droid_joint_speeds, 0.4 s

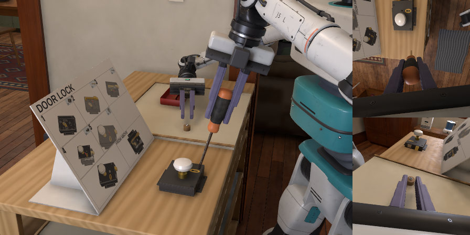R joints -5 71 -14 77 -37 78 -110, 376 -361 52, 19 89 -41, 98 -21 0, 19. L joints 100 41 -76 117 94 -98 150, 425 131 266, 23 -7 -97, -93 29 -24, 29. Torso joints 383. Base. Camera 674 896 610, -18 -90 -40, -98 19 2

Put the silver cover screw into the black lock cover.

[0.02, -0.07, -0.05, 0.17, -0.08, -0.19, 0.09, 0.85, 0.00, 0.00, 0.00, 0.00, 0.00, 0.00, 0.00, 0.99, 0.000, 0.000, 0.000, 0.000]
